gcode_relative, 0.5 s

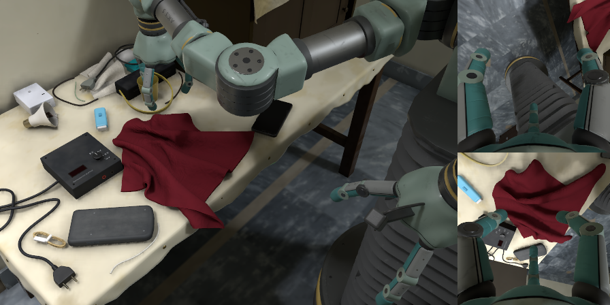R 338 -624 837, -1 0 -100, 9 100 -1, 88, tips 0 -56 148, 43 25 148, -43 25 148. L 440 -56 935, -4 -35 -94, 3 -94 34, 142, tips 0 82 147, 71 -41 147, -71 -41 147. Camera 841 18 1431, -54 -47 -70, -67 75 1

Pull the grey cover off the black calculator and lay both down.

T1 G91 G1 X92.7 Y48.0 Z-36.4 A0.0 B-0.1 C-3.5 S110.8
T1 M100 (thumb) 0.0 -21.8 -0.7
T1 M100 (index) 26.9 14.7 0.7
T1 M100 (middle) -26.9 14.7 0.7
T2 G91 G1 X0.2 Y6.8 Z-13.7 A-14.1 B2.4 C0.6 S142.1
